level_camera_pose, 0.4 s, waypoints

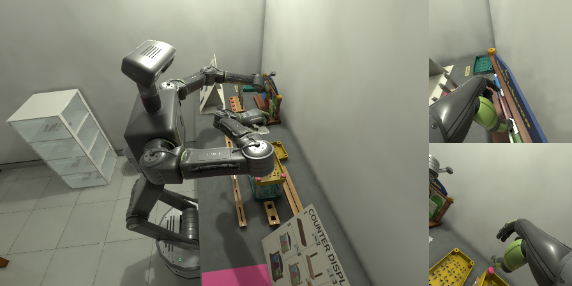R 162 646 774, 52 83 19, 78 -55 28, 39, tips 15 20 124, 23 74 125, 7 74 125, -10 40 66, -21 39 59. L 296 793 1268, 49 87 5, 12 -1 -99, 47, tips 15 -4 125, 15 -88 125, 6 -45 64, -10 -42 58, -22 -41 52. Base. Camera 925, -6 69 72, 100 8 0
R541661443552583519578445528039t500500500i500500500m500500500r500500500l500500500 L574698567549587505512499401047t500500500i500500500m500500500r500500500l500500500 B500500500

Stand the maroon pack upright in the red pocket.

R541661443552583519578445529039r500500499l500500499 L575700567543590505512500401032t500491500i501508500
